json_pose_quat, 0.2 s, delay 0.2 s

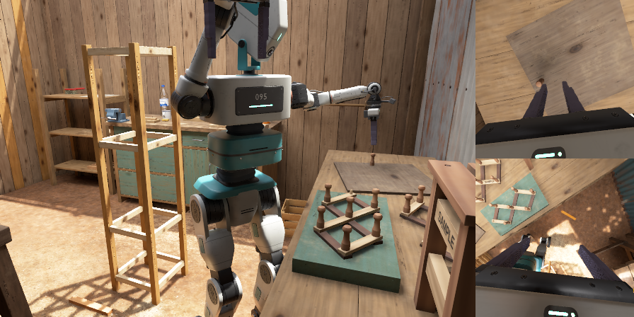R 405 -242 544, 0 0 -100, 0 -100 0, 128. L 83 721 150, 9 5 -99, 58 -82 2, 40. Base. Camera 1126 -659 515, -83 48 -27, 50 87 -1
{"right": {"position": [0.405, -0.242, 0.544], "rotation": [0.000, -1.000, 0.000, 0.000], "gripper": 0.128}, "left": {"position": [0.083, 0.721, 0.150], "rotation": [0.009, -0.951, -0.303, -0.052], "gripper": 0.040}, "base": [0.000, 0.000, 0.000]}

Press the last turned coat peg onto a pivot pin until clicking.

{"right": {"position": [0.405, -0.241, 0.544]}, "left": {"position": [0.049, 0.763, 0.100], "rotation": [0.015, -0.939, -0.340, -0.043]}}
